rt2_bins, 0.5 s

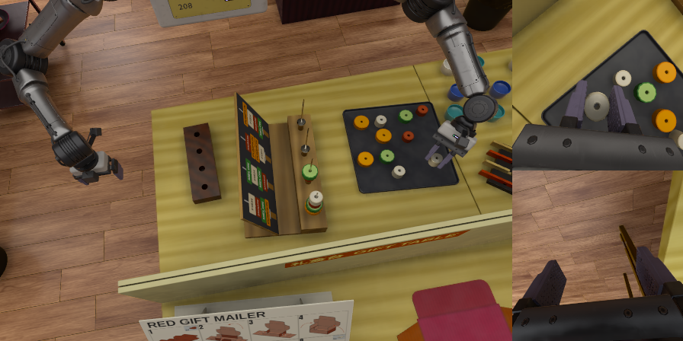R 376 -413 88, 0 0 -100, 0 100 0, 94. L 507 562 113, 41 -52 -75, -79 -61 -1, 29. Base. Camera 877 36 1047, -41 1 -91, 15 99 -5

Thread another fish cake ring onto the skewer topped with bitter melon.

0 128 128 128 128 128 128 0 124 39 169 128 128 90 180 128 128 128
